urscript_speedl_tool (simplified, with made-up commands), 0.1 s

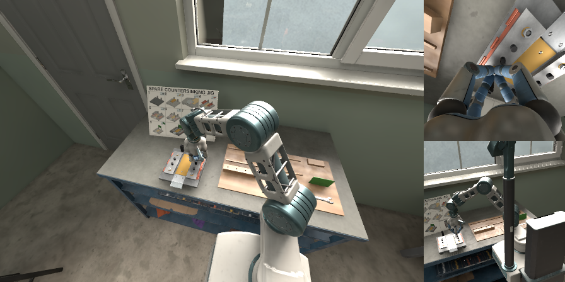R -75 660 488, 1 99 12, -91 -4 41, 6, tips 0 -12 157, 13 0 158, 0 13 158, -13 0 158. Base. Camera 728, 0 74 67, 100 0 0

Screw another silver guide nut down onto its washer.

speedl(in_tool([0.000, 0.000, 0.000, -0.04, -0.02, -2.06]), a=5)
rq_move(248)
set_thumb([0.000, 0.000, 0.000])
set_index([0.000, 0.000, 0.000])
set_middle([0.000, 0.000, 0.000])
set_ring([0.000, 0.000, 0.000])
set_base([0.000, 0.000, 0.00])
